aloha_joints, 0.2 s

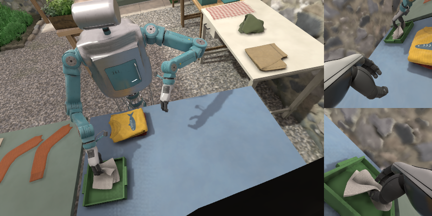R joints 26 29 -20 97 7 -62 34, 585 -298 79, 24 -4 -97, 96 -16 24, 24, tips 15 30 124, 21 69 125, 4 69 125. L joints 64 57 -62 130 54 -68 36, 440 162 203, 4 -2 -100, -83 56 -5, 36, tips 15 -21 124, 21 -72 125, 4 -73 125. Torso joints 336. Base. Camera 988 15 938, -59 13 -80, 36 92 -12
[1.110, 0.996, -1.085, 2.267, 0.942, -1.178, 0.628, 0.38, 0.015, -0.021, 0.124, 0.021, -0.072, 0.125, 0.004, -0.073, 0.125, 0.458, 0.500, -0.352, 1.693, 0.129, -1.082, 0.598, 0.25, 0.015, 0.030, 0.124, 0.021, 0.069, 0.125, 0.004, 0.069, 0.125, 0.336, 0.000, 0.000, 0.000]

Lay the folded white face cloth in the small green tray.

[1.110, 0.997, -1.085, 2.267, 0.941, -1.178, 0.628, 0.38, 0.015, -0.021, 0.124, 0.021, -0.072, 0.125, 0.004, -0.073, 0.125, 0.487, 0.509, -0.348, 1.721, 0.173, -1.160, 0.580, 0.24, 0.016, 0.031, 0.124, 0.021, 0.069, 0.126, 0.004, 0.069, 0.125, 0.336, 0.000, 0.000, 0.000]
